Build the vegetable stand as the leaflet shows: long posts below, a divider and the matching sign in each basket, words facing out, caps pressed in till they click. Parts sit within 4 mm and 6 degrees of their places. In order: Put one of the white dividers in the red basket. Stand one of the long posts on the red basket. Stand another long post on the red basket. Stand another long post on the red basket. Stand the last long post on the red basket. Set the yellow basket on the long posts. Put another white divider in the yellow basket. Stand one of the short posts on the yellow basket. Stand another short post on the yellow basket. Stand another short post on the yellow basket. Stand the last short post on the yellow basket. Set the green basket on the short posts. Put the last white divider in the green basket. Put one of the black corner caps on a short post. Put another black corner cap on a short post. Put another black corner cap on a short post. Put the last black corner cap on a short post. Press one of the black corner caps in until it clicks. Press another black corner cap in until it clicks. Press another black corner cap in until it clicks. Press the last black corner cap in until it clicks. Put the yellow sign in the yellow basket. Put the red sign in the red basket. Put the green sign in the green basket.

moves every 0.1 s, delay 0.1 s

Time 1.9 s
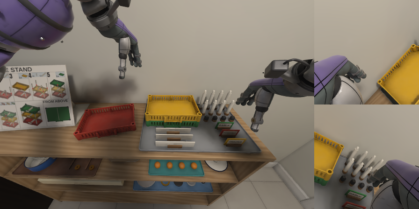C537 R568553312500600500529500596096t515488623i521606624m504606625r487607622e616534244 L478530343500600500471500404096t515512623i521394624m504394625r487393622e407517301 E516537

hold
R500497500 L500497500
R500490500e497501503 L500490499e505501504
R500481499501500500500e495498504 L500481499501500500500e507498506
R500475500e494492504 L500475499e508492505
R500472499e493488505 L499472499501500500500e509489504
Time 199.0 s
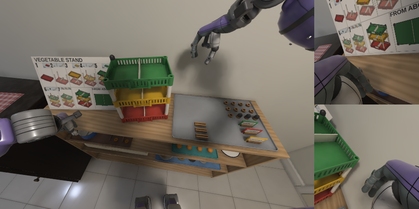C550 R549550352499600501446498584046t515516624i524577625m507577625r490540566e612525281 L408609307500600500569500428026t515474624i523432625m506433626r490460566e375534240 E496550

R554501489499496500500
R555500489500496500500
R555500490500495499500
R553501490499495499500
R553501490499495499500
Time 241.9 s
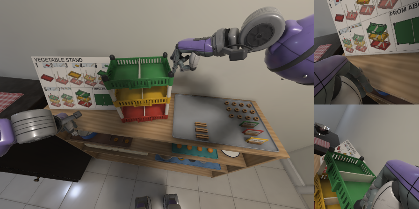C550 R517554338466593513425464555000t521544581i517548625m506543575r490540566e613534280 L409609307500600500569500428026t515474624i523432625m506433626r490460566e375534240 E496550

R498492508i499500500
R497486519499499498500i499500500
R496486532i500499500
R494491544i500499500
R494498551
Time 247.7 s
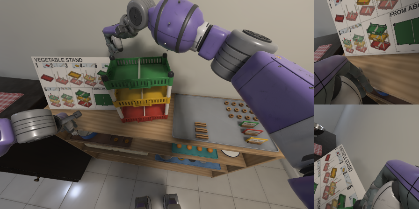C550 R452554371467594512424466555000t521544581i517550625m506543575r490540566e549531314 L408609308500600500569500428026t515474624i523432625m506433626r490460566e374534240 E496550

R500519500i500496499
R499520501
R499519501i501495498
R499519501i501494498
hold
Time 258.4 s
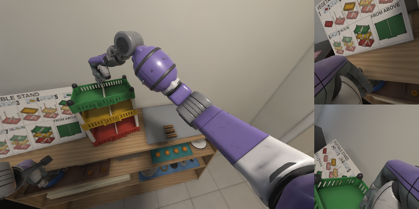C538 R439550356466594506415467542000t521544580i518546624m506543575r490540566e533555316 L397612287500600500581500442026t515474624i523432625m506433626r490460566e376538218 E485538

B513498450
B509499465
B505500482
hold
hold
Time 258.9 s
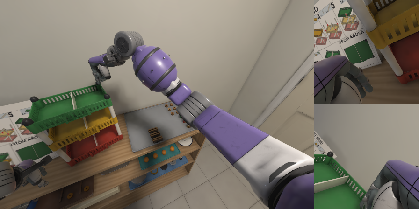C538 R439550356466594506415467542000t521544580i518546624m506543575r490540566e530555315 L397612287500600500581500442026t515474624i523432625m506433626r490460566e376538214 E485538

hold
hold
hold
E504501
E523504
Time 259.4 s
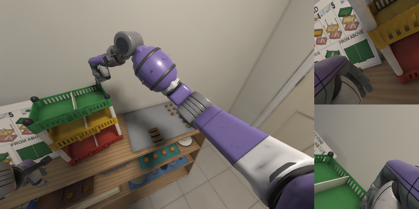C538 R439550356466594506415467542000t521544580i518546624m506543575r490540566e530555315 L397612287500600500581500442026t515474624i523432625m506433626r490460566e376538214 E485538

E552508
E579512
E590514
E578512
E550508
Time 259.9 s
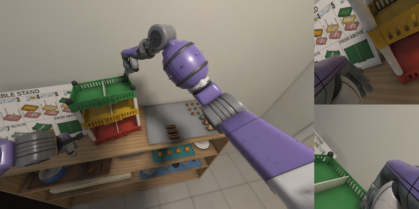C541 R481549369470594516433467566000t521544580i518546624m506543575r490540566e555554302 L419611317500600500559500419026t515474624i523432625m506433626r490460566e377537254 E503541

hold
hold
hold
hold
hold
hold
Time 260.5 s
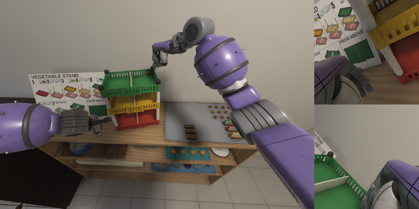C542 R498549371472594520441467574000t521544580i518546624m506543575r490540566e564554295 L430611327500600500548500413026t515474624i523432625m506433626r490460566e380536270 E511542

Ri500503501
Rt499500511i498513504
Rt497490531i497534505
Rt495464542i497544502
Rt495448531i499547497
Rt497455513
hold
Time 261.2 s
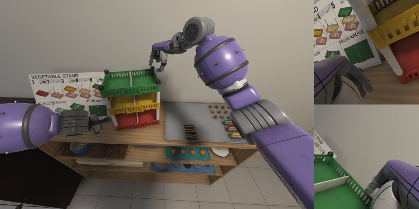C542 R498549371472594520441467574050t516504626i515594627m506543575r490540566e564554295 L430611327500600500548500413026t515474624i523432625m506433626r490460566e380536270 E511542

Rt499491498
Rt500496499
Ri500503499
R506503497501499499500
R514508494502498497500
R525514490504496496500
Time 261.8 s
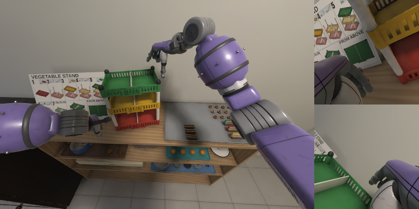C542 R500550370473594521440467573072t515488623i515605624m506543575r490540566e566555294 L430611327500600500548500413026t515474624i523432625m506433626r490460566e381536270 E511542

R532517487506495495500e533514485
R538521484507494493500
R541523483507494492500
R542524482507493492500
R543525482507493492500
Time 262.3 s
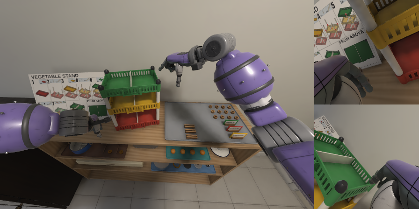C542 R519560362481594530430466563072t515488623i515606624m506543575r490540566e584564283 L430611327500600500548500413026t515474624i523432625m506433626r490460566e380536270 E511542

R543524482507493492500
R544524482507493492500
R544525482507493492500
R543525482507494492500
R542525482506494492500
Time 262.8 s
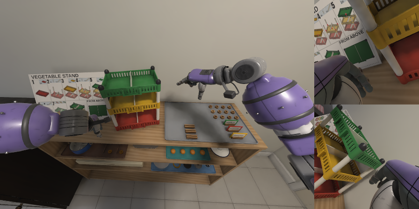C542 R544574352491590542417470547072t515488623i515606624m506543575r490540566e600570265 L430611327500600500548500413026t515474624i523432625m506433626r490460566e380536270 E511542

R544525482507493492500
R544524482507493492500
R544525482507493492500
R543525483507494492500
R543525483507494492500
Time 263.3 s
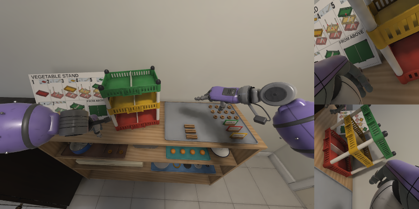C542 R565586344497585552409476534072t515488623i515606624m506543575r490540566e611571245 L430611327500600500548500413026t515474624i523432625m506433626r490460566e380536270 E511542

R543525482507493492500
R544525482507493492500
R544525482508493492500
R543524483508493492500
R543526483507493492500
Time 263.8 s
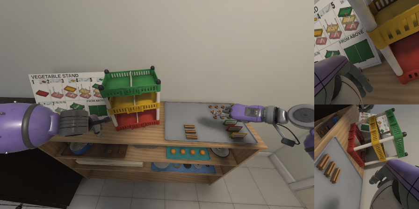C542 R588598335502577563403486520072t515488623i515606624m506543575r490540566e616570228 L430611327500600500548500413026t515474624i523432625m506433626r490460566e380536270 E511542

R541526485507494492500
R539527487507494492500
R534527491507494492500
R524523497505496494500
R514519503503497495500
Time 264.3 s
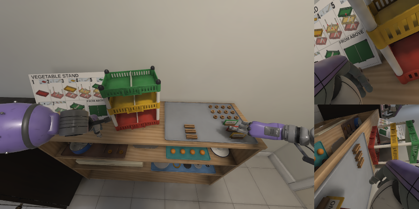C542 R608612328504568573400497508072t515488623i515606624m506543575r490540566e614574224 L430611327500600500548500413026t515474624i523432625m506433626r490460566e380536270 E511542

R505511505502498497500
R501505503
hold
hold
R501506500t500503501i500496501
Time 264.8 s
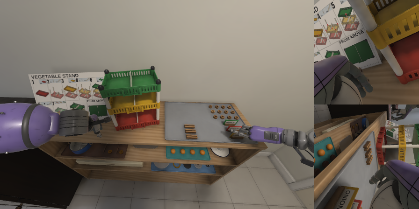C542 R611616330504566575400500506072t515488623i515606624m506543575r490540566e613575226 L430611327500600500548500413026t515474624i523432625m506433626r490460566e380536270 E511542

R502512501499500500500t500509502i500491502
R502515502t500511501i500489501
R501515503t500512500i500487500
R500512502t500510500i500488500
R500506501t499511500i500489500
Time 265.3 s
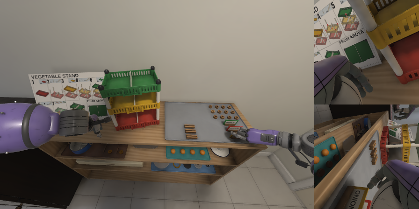C542 R611622331504567574400500506050t515502624i515590625m506543575r490540566e610578228 L430611327500600500548500413026t515474624i523432625m506433626r490460566e380536270 E511542

Rt500503500i500497500
Rt501508501i501492501m500500498r500501499
Rt502513501i502487501m500500497r500500497
Rt502515500i502485500m500500497
Ri501486500m500500497r500500497
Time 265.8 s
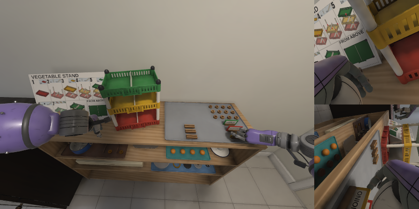C542 R611623331504567574400500506048t515503625i515589625m506543572r490540563e610578228 L430611327500600500548500413026t515474624i523432625m506433626r490460566e380536270 E511542

Rt501514500m500500497r500500497
Rm500500497r500500497
Rm500500497r500500497
hold
R500497500m500500497r500501497
R500492500
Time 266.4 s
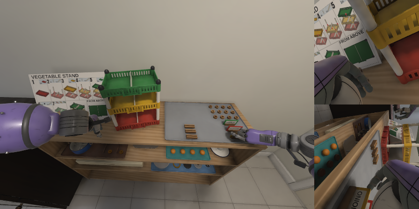C542 R611623331504567574400500506048t515503624i515588625m506543567r490540559e611578228 L430611327500600500548500413026t515474624i523432625m506433626r490460566e380537270 E511542

R500485501m500500497e506491498
R499481501r499501499
R493481500501500501500
R485484500501499501500m500501499r500501499
R473484501501498501500
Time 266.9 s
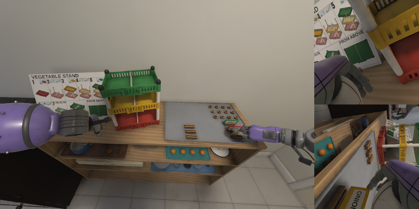C542 R609615331504567574400499506048t515503624i515588625m506544564r490542556e613575226 L430611327500600500548500413026t515474624i523432625m506433626r490460566e380537270 E511542

R462484501502498501500
R453485501503498501500
R451485501503497501500
R450486501503497501500e500500500
R450487502503497501500
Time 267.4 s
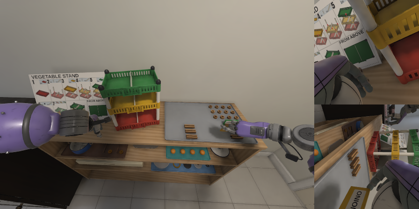C542 R587607332500564577400498502049t515503624i515588625m506544563r490542556e613575224 L430611327500600500548500413026t515474624i523432625m506433626r490460566e380537270 E511542

R449487502503497501500
R448487502503497502500
R450488504503497502500
R452490507503497501500
R453492512503497501500
